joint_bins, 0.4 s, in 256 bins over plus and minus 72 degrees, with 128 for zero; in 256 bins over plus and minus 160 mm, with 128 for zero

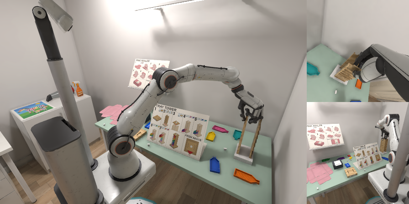R joints 25 37 65 -56 74 51, 691 -405 1072, 0 0 -100, 11 -99 0, 14, tips 22 50 176, 34 86 177, 9 85 177, -14 57 94, -30 55 85. Torso joints 527. Base. Camera -229 -499 1561, 66 62 -42, 67 -75 -5

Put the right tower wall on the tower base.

128 128 129 128 127 129 15 128 130 129 128 125 129 128 124 129 128 128 128 128 128 128 128 128 128 128
